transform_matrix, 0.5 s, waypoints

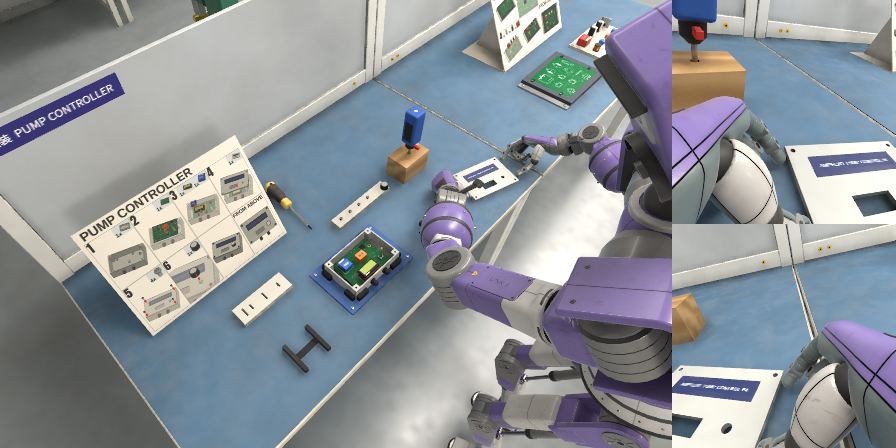R 339 -478 20, 35 62 -71, 88 -47 2, 36, tips 15 12 124, 15 82 125, 6 44 74, -10 40 66. L 427 -307 19, -30 -64 -71, -90 44 -2, 36, tips 15 -12 124, 15 -82 125, 6 -44 74, -10 -40 66. Base. Camera 214 596 1006, 35 -48 -80, -82 -57 -2
right matrix: 0.320 0.882 0.347 0.339 0.630 -0.472 0.617 -0.478 0.708 0.021 -0.706 0.020; gripper: 0.036; thumb: 0.015 0.012 0.124; index: 0.015 0.082 0.125; middle: 0.006 0.044 0.074; ring: -0.010 0.040 0.066
left matrix: -0.327 -0.897 -0.298 0.427 -0.629 0.442 -0.639 -0.307 0.705 -0.021 -0.709 0.019; gripper: 0.036; thumb: 0.015 -0.012 0.124; index: 0.015 -0.082 0.125; middle: 0.006 -0.044 0.074; ring: -0.010 -0.040 0.066
base: 0.000 0.000 0.000

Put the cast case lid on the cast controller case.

right matrix: 0.322 0.881 0.347 0.344 0.630 -0.473 0.616 -0.470 0.706 0.021 -0.707 0.013; ring: -0.010 0.040 0.067
left matrix: -0.328 -0.897 -0.297 0.423 -0.630 0.442 -0.639 -0.316 0.704 -0.022 -0.710 0.013; thumb: 0.015 -0.011 0.124; middle: 0.006 -0.044 0.075; ring: -0.010 -0.040 0.067
